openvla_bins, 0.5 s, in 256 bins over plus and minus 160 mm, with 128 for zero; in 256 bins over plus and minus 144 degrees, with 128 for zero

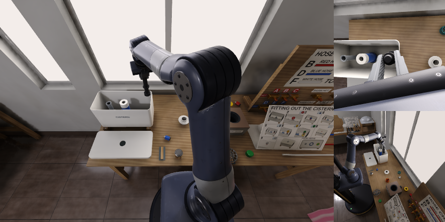R -122 -186 687, -12 22 97, 96 -22 17, 23. Base. Camera 802, 0 -63 -77

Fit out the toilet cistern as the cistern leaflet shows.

96 185 179 128 126 126 32 128 128 128
